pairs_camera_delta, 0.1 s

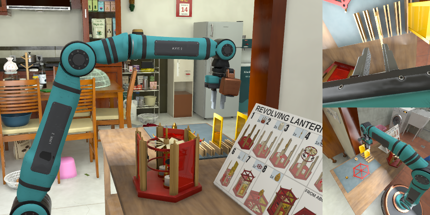R 228 -7 1393, -5 98 20, 97 -1 26, 26. Camera 491, 1 -98 -21

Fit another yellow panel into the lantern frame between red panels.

position x=+7 y=+11 z=+20 rotation rx=+0.4 ry=+0.0 rz=+0.0
